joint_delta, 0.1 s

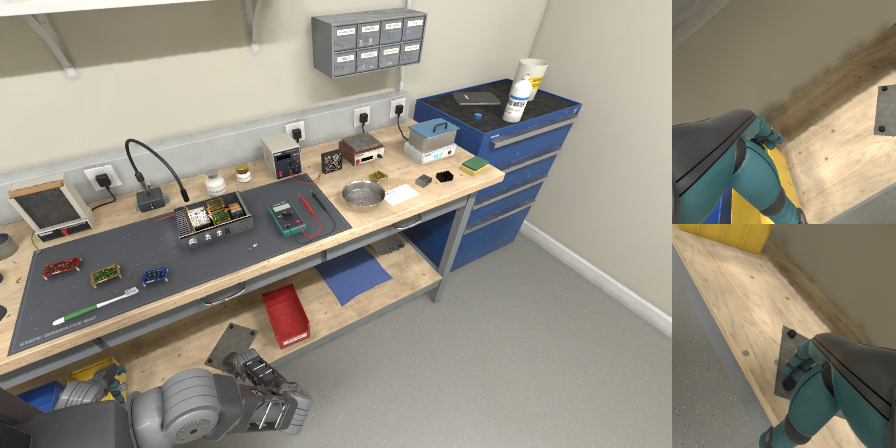R joints -6 36 -27 81 49 -26 -25, 408 -286 19, 0 -1 -100, 86 51 -1, 74, tips 15 3 125, 21 91 126, 4 93 125, -12 91 122. L joints -3 5 -42 123 -22 -88 37, 389 22 292, 0 0 -100, -100 0 0, 96, tips 15 12 123, 21 -106 124, 4 -106 125, -13 -107 122. Torso joints 52. Base. Camera -297 -399 1346, 66 -34 -66, -47 -88 -1

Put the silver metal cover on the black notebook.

R440537519538529524485498t500500500m500496500r500500500 L499500499501499499500500
